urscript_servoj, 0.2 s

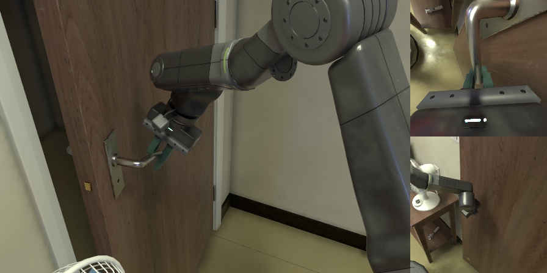R joints 69 45 71 29 50 50, 303 -575 956, 45 -14 -88, 61 -67 42, 16. Torso joints 461. Camera 434 118 1544, -27 -75 -60, -94 34 -1
servoj([1.2099, 0.7786, 1.2350, 0.5007, 0.8738, 0.8655])
rq_move(219)
set_torso([0.461])

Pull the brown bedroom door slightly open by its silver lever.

servoj([1.2339, 0.6909, 1.3609, 0.4140, 0.7972, 0.7799])
rq_move(255)
